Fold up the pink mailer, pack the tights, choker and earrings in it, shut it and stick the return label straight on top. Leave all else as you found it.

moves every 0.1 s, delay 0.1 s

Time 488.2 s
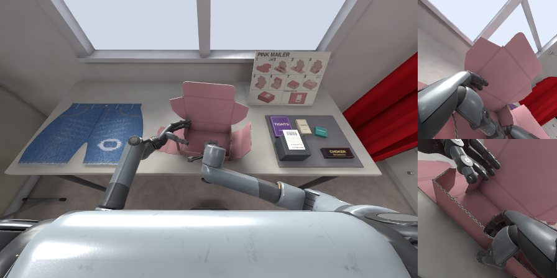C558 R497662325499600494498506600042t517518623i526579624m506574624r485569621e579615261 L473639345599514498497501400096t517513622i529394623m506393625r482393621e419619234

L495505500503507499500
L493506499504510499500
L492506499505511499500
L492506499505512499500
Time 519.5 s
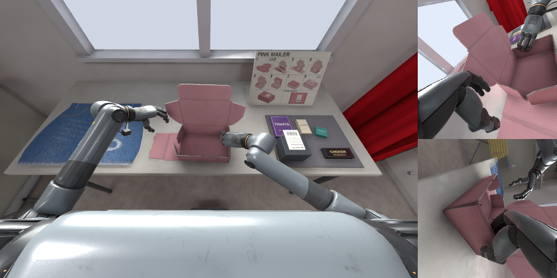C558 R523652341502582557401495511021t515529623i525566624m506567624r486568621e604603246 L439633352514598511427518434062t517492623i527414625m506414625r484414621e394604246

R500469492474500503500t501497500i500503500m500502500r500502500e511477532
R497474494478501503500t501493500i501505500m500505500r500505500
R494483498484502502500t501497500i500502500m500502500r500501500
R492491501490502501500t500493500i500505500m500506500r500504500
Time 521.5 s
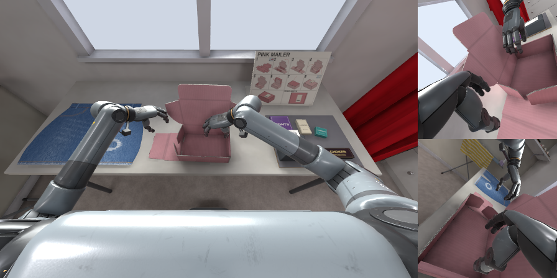C558 R505639341500600505402499519075t516501623i528593625m506592625r483593621e595598276 L439633352514598511427518434062t517492623i527414625m506414625r484414621e394604246

R492519502
R496525502499500500500
R499529501r500501500
R500530501
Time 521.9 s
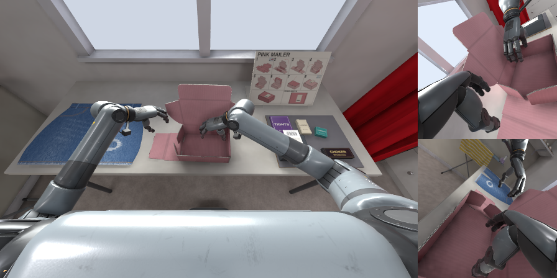C558 R502647342500600503402499520088t516494623i528599625m506599625r483599621e591600277 L439633352514598511427518434062t517492623i527414625m506414625r484414621e394604246

R500530501
R501526500
R501519500
R500511500
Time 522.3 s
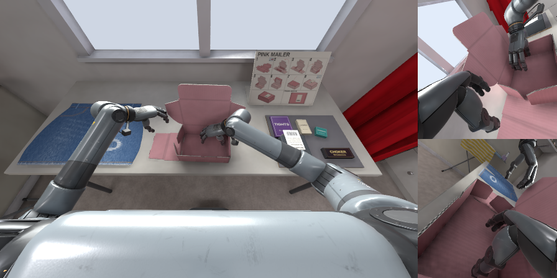C558 R502660342500600503402499520089t516494623i528599625m506599625r483599621e589603275 L439633352514598511427518434062t517492623i527414625m506414625r484414621e394604246

hold
hold
hold
R500503500
R500509500
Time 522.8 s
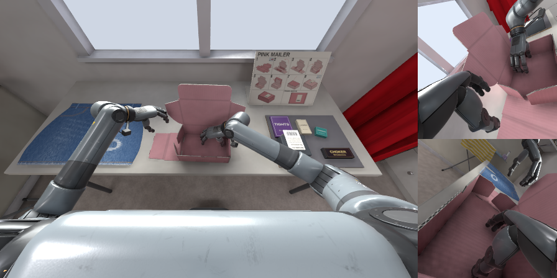C558 R502662342500600503402499520089t516494623i528599625m506599625r483599621e588603275 L439633352514598511427518434062t517492623i527414625m506414625r484414621e394604246

R500512500
R502515499
R502516499
Rt501503501m500503501
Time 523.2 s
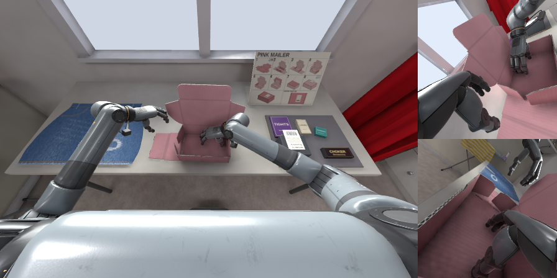C558 R501664344499600504402498520089t516492623i528599625m506597624r483599621e587604276 L439633353514598512427518434062t517492623i527414625m506414625r484414621e394604248

Rm500504501
hold
Rt501504501m500505502
Rt502505501i500501500m500506502
hold
Rt502505501 L501502501498495499500t500499500i500501500m500501500r500501500
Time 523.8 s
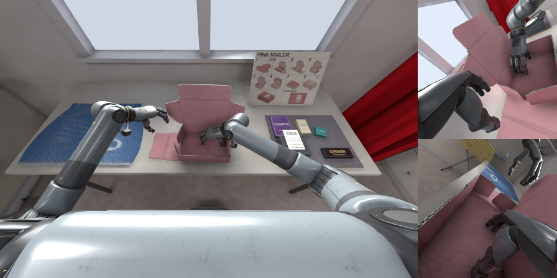C558 R501664344499600505402498520089t516492623i528599625m506597624r483599621e587604276 L439633353514598512427518434062t517492623i527414625m506414625r484414621e394604248

Rt502506501m500507501 L502505498496487498500
L503508495494480497500t500498500i500500499r500503500
Rm500508501 L505509493492476496500t500491500i500503500m500502500r500502500
Rt502507502 L505510492491474495500t500498500i500502500m500502500
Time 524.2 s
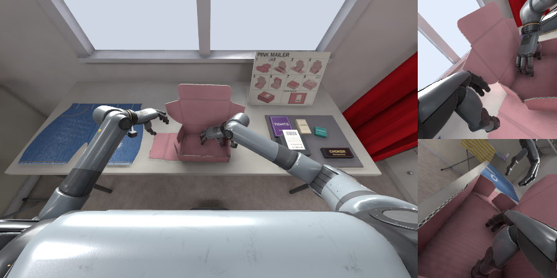C558 R501664344499600505402498520089t516493623i528599625m506597624r483599621e587604276 L440635350515598508444515418060t517491623i527415624m506415625r484416621e396606244

Ri500499500m500508501 L505510492491472495500t500495500i500504500m500502500r500502500
L505511492491472495500t501489499i499508499m500505499r500504500
Rm500509501 L505513492491472495500t500499500i500503500m500504500
R502515500t502507501 L507521493492476497500t500495500i500503500m500503500r500503500
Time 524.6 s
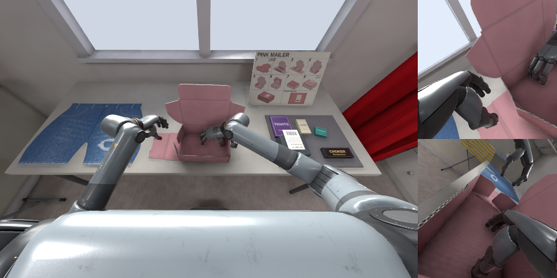C558 R502664344499600505402498520088t516494624i528599625m506598624r483599621e587604276 L443639345521598503484506401045t517481623i526422624m506419624r484419621e406613236

L509532495494484498500t500504500i500499500
Rm500509501 L510536499497492499500t500503500m500501500
L508533501499497500500i500499500
L505524502
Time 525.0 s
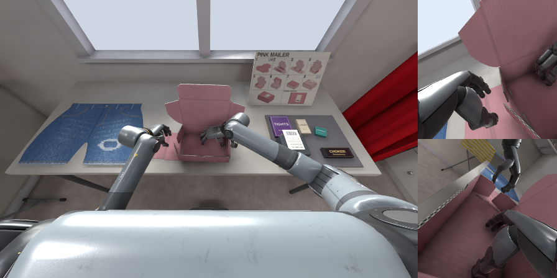C558 R502663344499600504402498519088t517494623i528598625m506599625r483599621e587604276 L447651343524597501505500400047t517484623i526422624m506421625r485421621e416618231

Rm500509500 L502511502
Rt502507502
hold
R501516499m500509500
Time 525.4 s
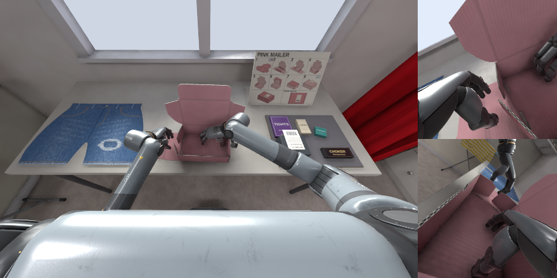C558 R502664344499600504402498519088t517494624i528598625m506599625r483599621e587604276 L448655343524597501506500400048t517485623i526421624m506421625r485421621e418618230

hold
R501515499
L499502504
Rm500508500 L498502505
L499502504
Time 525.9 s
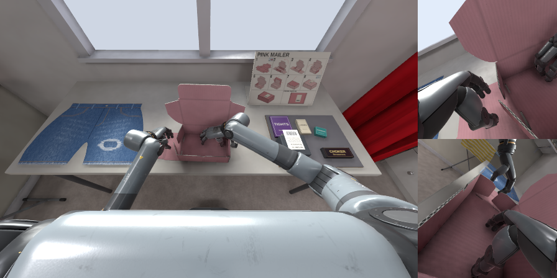C558 R502663344499600504402498520088t517495624i528599625m506600625r483599621e587604276 L448655343523597501505500400048t517485623i526421624m506421625r485421621e418618231

hold
Rt502506501
hold
Rm500507500 L506501502499500501500
L514501501499500502500
